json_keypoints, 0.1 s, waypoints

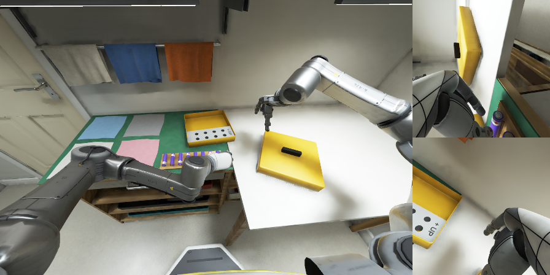R 612 -285 177, 0 0 -100, 100 0 0, 74, tips 9 -10 133, 17 112 134, 7 47 80, -11 44 71. L 508 -91 46, 76 0 -65, -1 100 0, 10, tips 15 -32 134, 16 -70 136, 7 -47 80, -11 -44 72. Base. Head -4 45. Camera 136 -7 564, 70 -4 -71, -6 -100 0
{"right": {"points": [612.7, -284.9, 296.9, 565.6, -284.8, 177.0, 659.3, -284.7, 176.8], "thumb": [8.7, -10.1, 133.0], "index": [16.6, 112.3, 133.9], "middle": [6.6, 47.2, 80.5], "ring": [-10.8, 43.7, 71.4]}, "left": {"points": [416.8, -92.0, 124.0, 508.1, -76.5, 46.3, 508.3, -106.4, 46.3], "thumb": [15.5, -32.1, 134.4], "index": [16.3, -69.6, 135.6], "middle": [7.0, -46.8, 80.3], "ring": [-10.7, -43.6, 71.7]}, "base": [0.0, 0.0, 0.000], "head": [-0.064, 0.790]}

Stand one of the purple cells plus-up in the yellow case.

{"right": {"points": [612.7, -284.3, 296.4, 565.5, -284.3, 176.5, 659.7, -284.3, 176.4], "thumb": [8.8, -9.9, 133.1], "index": [16.6, 112.3, 133.8], "middle": [6.2, 46.9, 80.6], "ring": [-10.9, 43.3, 71.8]}, "left": {"points": [417.9, -91.8, 116.3, 509.2, -76.2, 38.5, 509.4, -106.2, 38.5], "thumb": [15.6, -31.7, 134.5], "index": [16.7, -69.8, 135.6], "middle": [6.9, -46.9, 81.0], "ring": [-10.7, -43.7, 71.7]}}
